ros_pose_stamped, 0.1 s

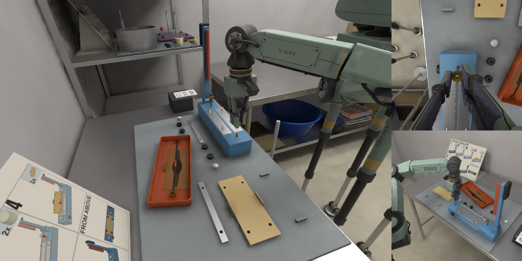R 616 115 944, -2 4 -100, 96 28 0, 16. Base. Camera 749 674 1281, 2 -84 -55, -100 2 -6
pose: {position: {x: 0.6155, y: 0.1151, z: 0.9444}, orientation: {x: -0.601, y: -0.799, z: -0.010, w: 0.017}}
gripper: {position: 0.0160}
base: {forward: 0.0000, left: 0.0000, turn_left: 0.000}

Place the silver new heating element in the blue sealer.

pose: {position: {x: 0.6159, y: 0.1148, z: 0.9325}, orientation: {x: -0.601, y: -0.799, z: -0.009, w: 0.014}}
gripper: {position: 0.0002}
